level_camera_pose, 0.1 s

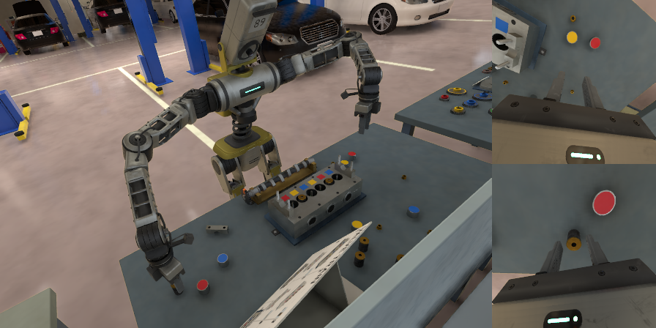R -311 710 442, 0 100 0, 75 0 -67, 46. L 396 556 944, 0 100 0, 67 0 74, 34. Base. Camera 758, -8 57 82, 99 14 0
R422677360500600500575500433046 L599639486500600500567500574034 B500500500

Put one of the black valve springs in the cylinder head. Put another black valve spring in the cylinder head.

R422678360500600500575500433046
